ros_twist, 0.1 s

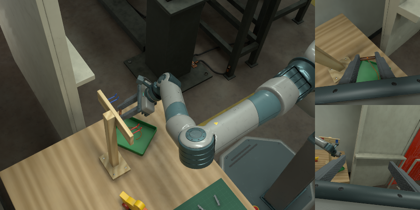R 462 -18 1356, 47 87 -18, 88 -46 10, 128. L 484 662 968, 43 55 -72, 79 -61 0, 44. Camera -194 1107 2175, 42 -40 -82, -64 -77 5

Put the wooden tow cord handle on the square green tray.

right_twist: {linear: {x: 0.000, y: 0.000, z: 0.000}, angular: {x: 0.00, y: 0.00, z: 0.00}}
right_gripper: {position: 0.128}
left_twist: {linear: {x: -0.131, y: 0.008, z: -0.133}, angular: {x: -0.02, y: 0.03, z: 0.01}}
left_gripper: {position: 0.040}
